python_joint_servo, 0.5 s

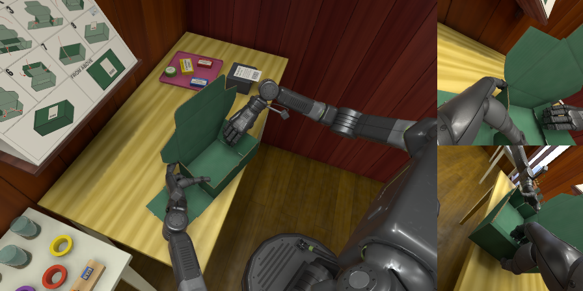R joints 49 21 -36 75 74 -78 -70, 545 -81 39, 20 10 -97, -8 99 8, 43, tips 16 23 125, 21 82 125, 3 79 126, -14 75 122, -29 77 111. L joints 35 45 -48 84 128 -18 7, 562 146 69, 11 -97 -23, -99 -13 8, 96, tips 18 31 114, 22 -106 124, 4 -106 125, -10 -41 66, -21 -39 59. Torso joints 288. Base. Camera 195 441 852, 38 -45 -81, -73 -68 4
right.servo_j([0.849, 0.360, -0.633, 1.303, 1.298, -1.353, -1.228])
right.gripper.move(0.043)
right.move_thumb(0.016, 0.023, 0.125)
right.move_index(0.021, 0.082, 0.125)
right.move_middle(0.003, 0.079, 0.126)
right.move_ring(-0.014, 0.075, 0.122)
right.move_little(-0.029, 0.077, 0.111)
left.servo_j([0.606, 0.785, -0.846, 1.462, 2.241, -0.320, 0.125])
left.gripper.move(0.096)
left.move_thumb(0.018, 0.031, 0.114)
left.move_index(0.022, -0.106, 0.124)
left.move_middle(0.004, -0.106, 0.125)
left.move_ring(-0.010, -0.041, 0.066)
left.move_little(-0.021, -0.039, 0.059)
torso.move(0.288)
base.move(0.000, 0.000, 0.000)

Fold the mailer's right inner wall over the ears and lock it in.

right.servo_j([0.851, 0.359, -0.633, 1.301, 1.297, -1.354, -1.228])
right.gripper.move(0.002)
right.move_thumb(0.019, 0.053, 0.120)
right.move_index(0.022, 0.078, 0.127)
right.move_middle(0.003, 0.061, 0.123)
right.move_ring(-0.013, 0.057, 0.118)
right.move_little(-0.027, 0.057, 0.110)
left.servo_j([0.575, 0.762, -0.810, 1.448, 2.246, -0.335, 0.071])
left.move_thumb(0.010, 0.030, 0.114)
left.move_index(0.021, -0.107, 0.124)
left.move_ring(-0.010, -0.041, 0.067)
left.move_little(-0.021, -0.039, 0.058)
